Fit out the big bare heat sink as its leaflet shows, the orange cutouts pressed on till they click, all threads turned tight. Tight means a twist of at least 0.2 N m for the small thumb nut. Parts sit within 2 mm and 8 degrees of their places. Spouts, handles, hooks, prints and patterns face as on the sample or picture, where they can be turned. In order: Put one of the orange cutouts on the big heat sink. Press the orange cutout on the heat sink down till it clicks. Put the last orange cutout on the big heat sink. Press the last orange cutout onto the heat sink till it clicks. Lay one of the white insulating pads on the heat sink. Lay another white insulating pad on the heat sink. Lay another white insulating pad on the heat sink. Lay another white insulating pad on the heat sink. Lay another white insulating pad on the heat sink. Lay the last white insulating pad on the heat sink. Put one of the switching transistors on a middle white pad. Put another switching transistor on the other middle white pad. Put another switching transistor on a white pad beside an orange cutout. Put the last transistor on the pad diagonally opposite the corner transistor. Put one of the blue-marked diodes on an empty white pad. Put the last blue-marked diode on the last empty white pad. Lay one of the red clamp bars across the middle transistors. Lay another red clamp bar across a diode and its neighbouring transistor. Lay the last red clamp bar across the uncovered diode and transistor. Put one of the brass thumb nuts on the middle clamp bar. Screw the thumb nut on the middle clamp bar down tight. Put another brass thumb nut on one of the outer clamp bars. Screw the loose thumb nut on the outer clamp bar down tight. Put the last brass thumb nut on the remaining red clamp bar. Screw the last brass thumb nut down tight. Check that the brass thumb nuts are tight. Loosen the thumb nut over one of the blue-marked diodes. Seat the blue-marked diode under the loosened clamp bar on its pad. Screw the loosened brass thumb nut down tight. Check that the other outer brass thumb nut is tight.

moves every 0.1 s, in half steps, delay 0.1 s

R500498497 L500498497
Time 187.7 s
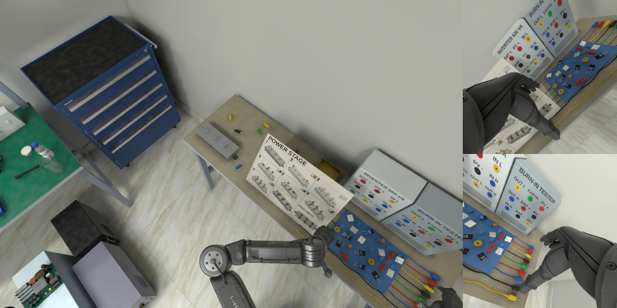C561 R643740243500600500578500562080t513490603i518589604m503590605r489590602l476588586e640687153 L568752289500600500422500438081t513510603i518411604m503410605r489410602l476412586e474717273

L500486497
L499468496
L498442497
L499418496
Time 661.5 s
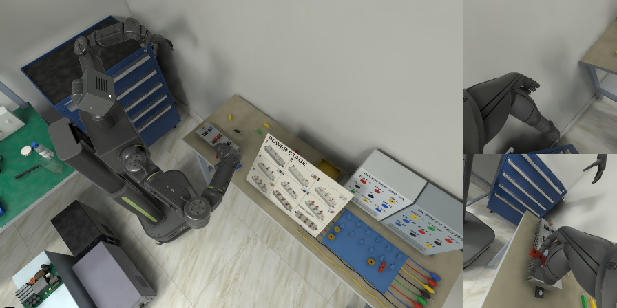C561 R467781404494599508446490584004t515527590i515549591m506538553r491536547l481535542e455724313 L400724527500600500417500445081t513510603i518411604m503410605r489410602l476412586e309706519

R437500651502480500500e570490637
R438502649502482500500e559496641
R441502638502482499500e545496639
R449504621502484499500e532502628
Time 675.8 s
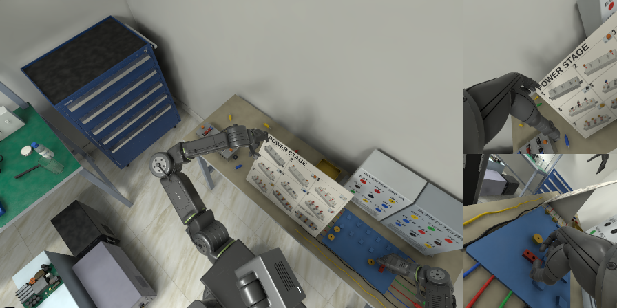C561 R639797272492599507423489563009t514524590i514555592m506537562r491534555l482533550e618731205 L515724379500600500429500430081t513510603i518411604m503410605r489410602l476412586e427707354

R498514499
R498508499
hold
hold
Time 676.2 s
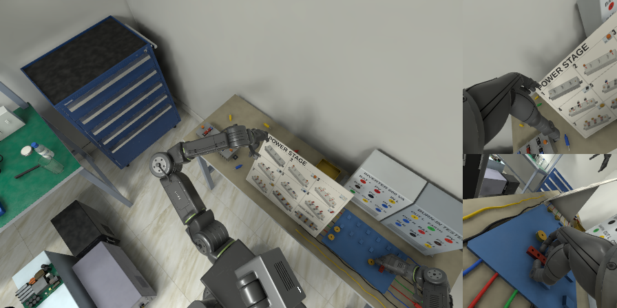C561 R639801272492599507423489563009t514524590i514555592m506537562r491534555l482533550e618733206 L514724379500600500429500430081t513510603i518411604m503410605r489410602l476412586e427707354

Rt500504501i500495500
hold
Ri501495500
Rt500500501i500497500
Rt501500499i501497498
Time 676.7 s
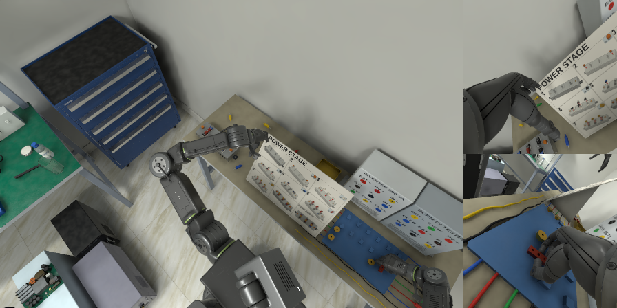C561 R639801272492599507423489563004t514527590i515551592m506537562r491534555l482533550e618733206 L514724379500600500429500430081t513510603i518411604m503410605r489410602l476412586e427707354

Rt501502498i501495497m500500498r500500498l501501498
Rt501503498m500500497
Rt501505498i501495498r500500498
Rm500500497r500500498l500500498
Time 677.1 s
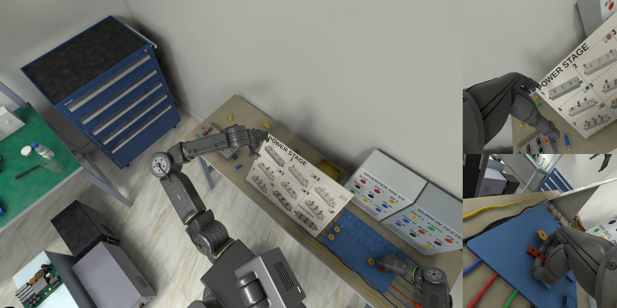C561 R639801272492599507423489563004t515527590i515550591m506537560r491534554l482533548e618733206 L514724379500600499429500430081t513510603i518411604m503410605r489410602l476412586e427707354

Rr500500498
Rm500500497r500500498l500500498
R498498499r500500498l500501498
R498496499
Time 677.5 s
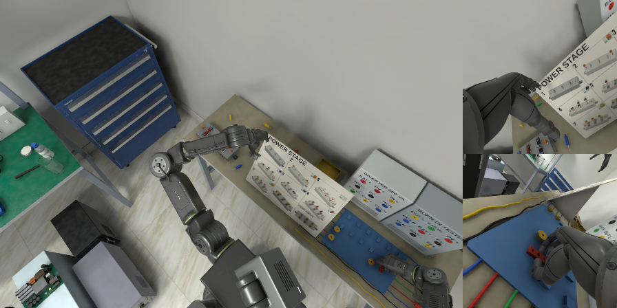C561 R639801272492599507423489563004t515527590i516549591m506537556r491534551l482534546e618733206 L514724379500600500429500430081t513510603i518411604m503410605r489410602l476412586e427707354

R498494499m500500498r500501498l500501498
R498488499
R498484499
R498474499m500501498r500501498l500500499
